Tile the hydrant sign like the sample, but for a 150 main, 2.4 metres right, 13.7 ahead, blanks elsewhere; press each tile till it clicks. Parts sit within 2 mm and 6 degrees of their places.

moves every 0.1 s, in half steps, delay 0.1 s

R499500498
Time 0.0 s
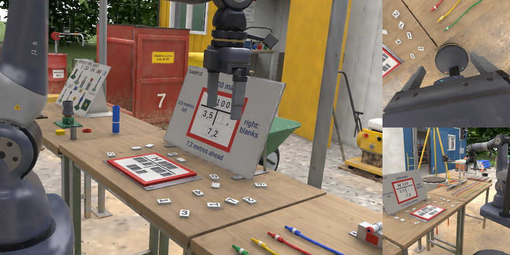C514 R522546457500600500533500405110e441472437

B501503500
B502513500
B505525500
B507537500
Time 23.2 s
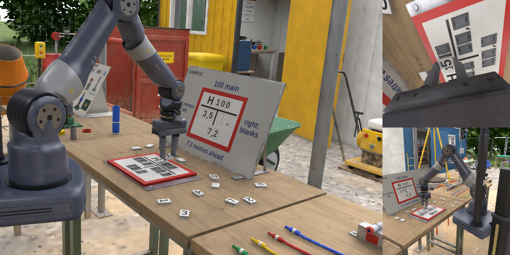C514 R490615586500600500420500440035e452492544

R499514498
hold
R499500498
hold
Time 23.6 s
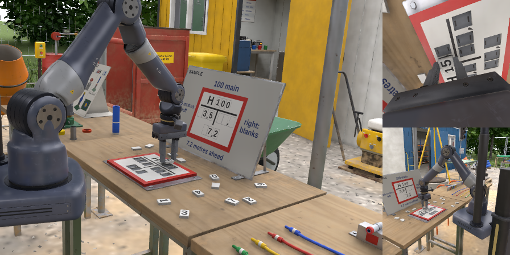C514 R489617586500600500420500440035e453493545

hold
R497506499502502499500
R496512500
R498514501
R500512500
R499514498
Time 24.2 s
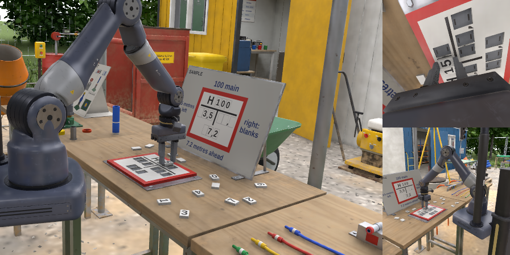C514 R489620586500600501419501441035e454495547

R499516498
R499522498
R499530498
hold
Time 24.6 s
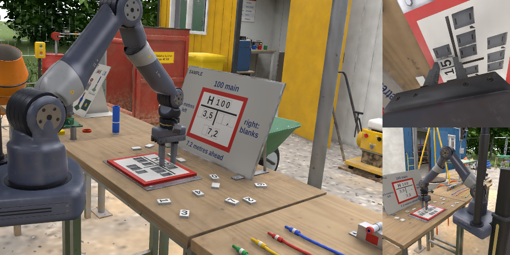C514 R489620586501600501419501441035e454495547

hold
R499514498
R498500497500500500510
R498498497
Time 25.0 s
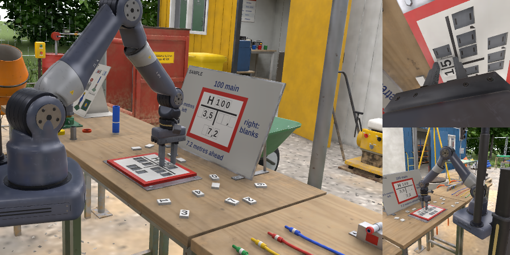C514 R489621586500600501419501441036e454495547

R499496498
hold
hold
R499496498
hold
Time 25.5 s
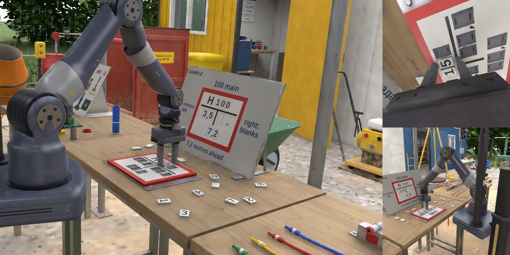C514 R489621586501600501419501441045e454495547

R499498498
hold
R499496498
R499482498
R502468496500496500500
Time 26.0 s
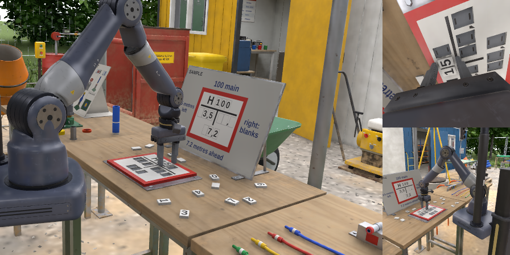C514 R489619586501600501419501441045e453494546

R519464489500482500500
R540468481500464500500
R568478469500440500500
R589486458500418500500
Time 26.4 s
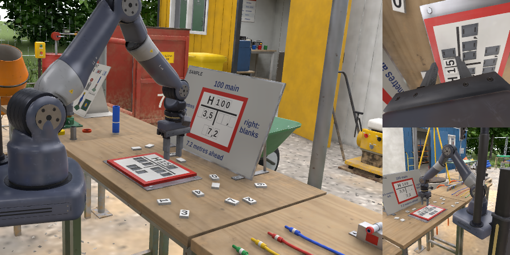C514 R498613583501600501438501421045e455493542

R601494451500408500500
R604496451500406500500
R599498455499410498500
R586500460499420498500
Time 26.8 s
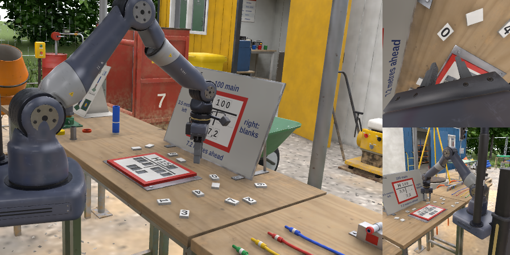C514 R520612573500600501502501400045e466498536

R558506472499444498500
R532514483500468500500
R512518493500486500500
R502518496
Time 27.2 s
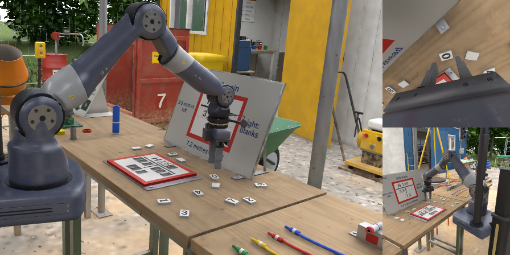C514 R529615569500600501530501405045e472503535

R497516499
R497514499
hold
hold
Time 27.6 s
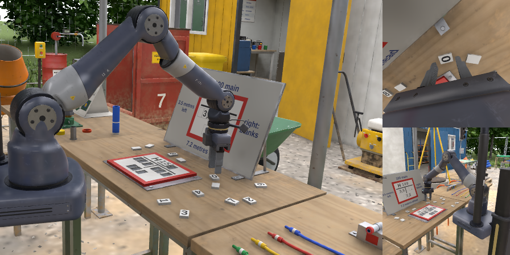C514 R529618569500600500530500405045e473504536

R499498498
hold
R499502498
R499514498
R499526498500502500500
R499524498
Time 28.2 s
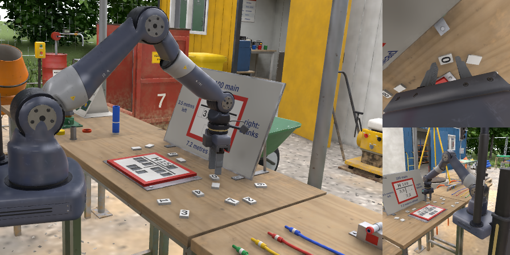C514 R529620569500600500530500405045e474506537

R500514500501502497500
R499506498
R497502499500500500500
hold
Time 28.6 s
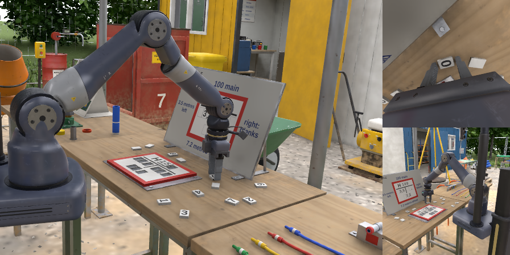C514 R529623569501600500529500404045e475507537

R499498498500500500460
R498498497500500500460
R499498498500500500460
R499498498
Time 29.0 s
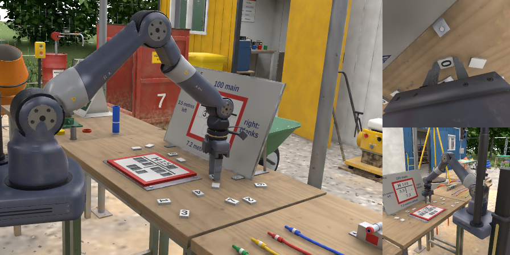C514 R529623569500600500529500404035e475507537

hold
hold
R499476498
R496456498502498499500
R487450501502484499500
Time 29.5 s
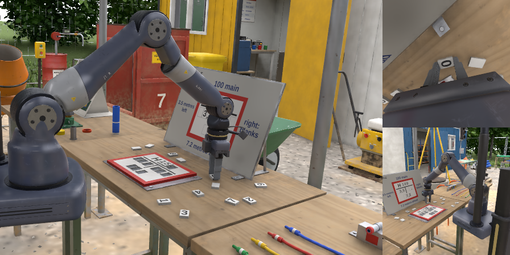C514 R529620569501600500529500404035e473504536

R475460506500464500500
R461472512500440500500
R447480516500420500500
R440488517500410500500
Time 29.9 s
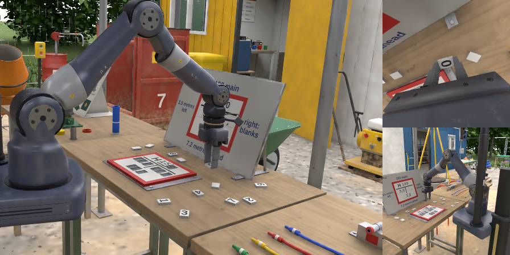C514 R522613571501600501560500420035e467498536

R440496517500408500500
R440500520500406500500
R440500520500406500500
R440498517500406500500
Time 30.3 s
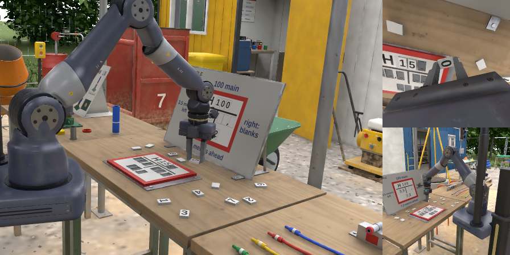C514 R509612576501600501597500476035e460494538

R440498517500408500500
R442498516500412500500
R450500514500422500500
R466504509500446500500
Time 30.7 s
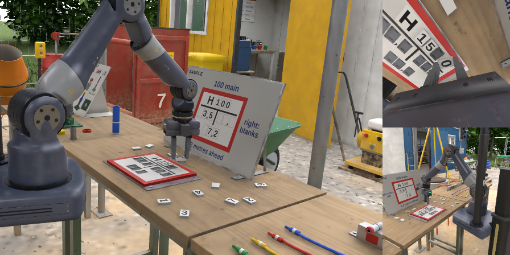C514 R497612580500600501591499542035e454491540

R481510504500470500500
R491516501
R497518499500498500500
R499516498
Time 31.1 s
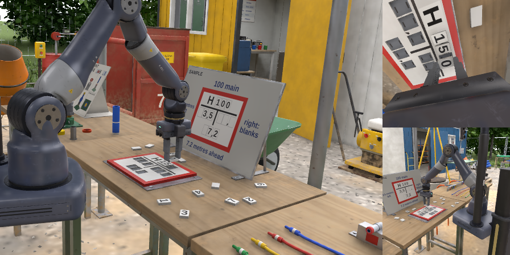C514 R493615581500600501580499560035e454492542

R501514497
hold
hold
R499498498
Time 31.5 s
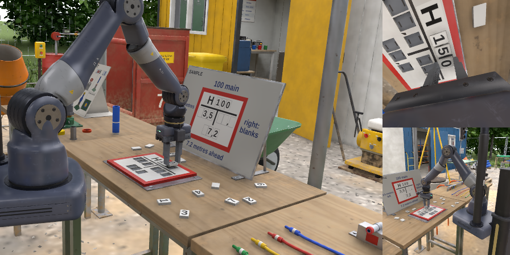C514 R493617581500600500580500560035e455493543

hold
R499500498
R499504498
R499510498
R501514497
R501514497
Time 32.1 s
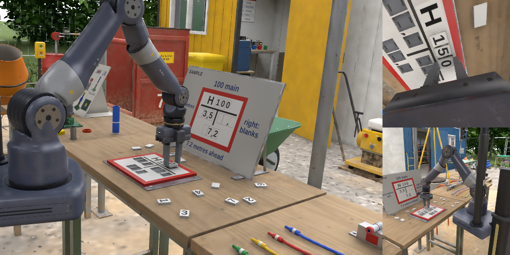C514 R493619581500600500580500559035e456494543

R499514498
R499516498
R499524498
R499530498
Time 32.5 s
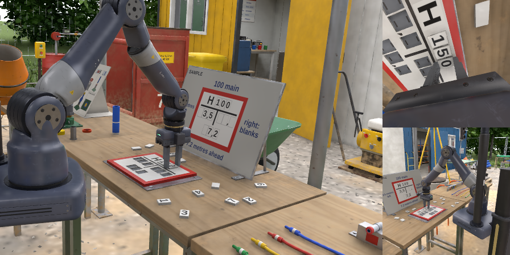C514 R493620581501600501580499559035e456495544

R499532498
hold
hold
R499514498
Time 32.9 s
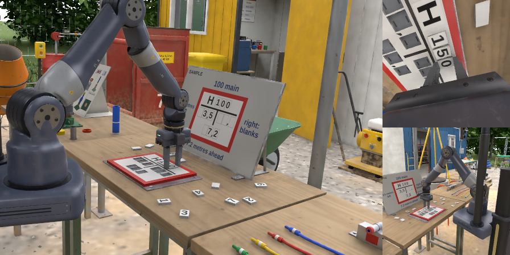C514 R493621581501600501580499559035e457495544

R499502498500500500510
R499498498
hold
hold
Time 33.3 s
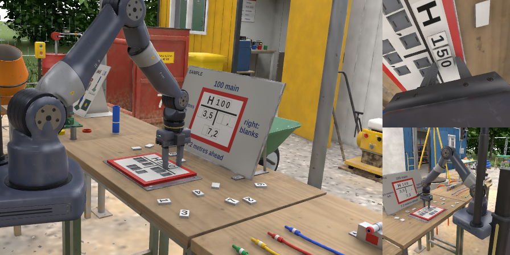C514 R493621581501600501580499559045e456495544

hold
hold
R499482498
R501466495500502500500
R516462481500512500500
